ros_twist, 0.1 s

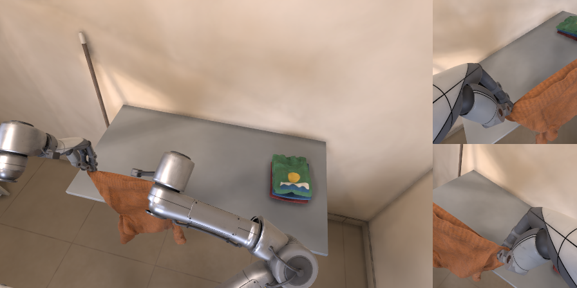R 486 -163 390, -20 18 -96, 98 13 -18, 0, tips 19 50 131, 17 64 136, 5 57 134, -11 54 132. L 487 98 391, -19 -19 -96, -97 15 17, 0, tips 20 -55 130, 23 -62 137, 6 -58 136, -11 -51 132. Base. Camera 132 -386 1104, 60 13 -79, 22 -98 1

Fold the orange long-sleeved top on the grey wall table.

right_twist: {linear: {x: 0.006, y: -0.003, z: -0.050}, angular: {x: 0.00, y: 0.00, z: 0.00}}
right_gripper: {position: 0.000}
right_thumb: {thumb_x: 0.000, thumb_y: 0.000, thumb_z: 0.000}
right_index: {index_x: 0.000, index_y: 0.000, index_z: 0.000}
right_middle: {middle_x: 0.000, middle_y: 0.000, middle_z: 0.000}
right_ring: {ring_x: 0.000, ring_y: 0.000, ring_z: 0.000}
left_twist: {linear: {x: -0.011, y: 0.003, z: -0.050}, angular: {x: 0.00, y: 0.00, z: 0.00}}
left_gripper: {position: 0.000}
left_thumb: {thumb_x: 0.000, thumb_y: 0.000, thumb_z: 0.000}
left_index: {index_x: 0.000, index_y: 0.000, index_z: 0.000}
left_middle: {middle_x: 0.000, middle_y: 0.000, middle_z: 0.000}
left_ring: {ring_x: 0.000, ring_y: 0.000, ring_z: 0.000}
cmd_vel: {linear: {x: 0.000, y: 0.000}, angular: {z: 0.00}}
